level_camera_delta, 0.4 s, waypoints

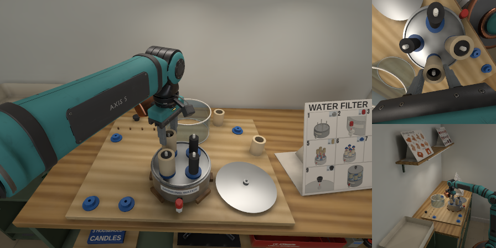R -52 400 460, 0 100 0, -52 0 -85, 46. Camera 573, 0 61 79, 100 -1 0

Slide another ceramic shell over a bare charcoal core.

R500512500500500500518
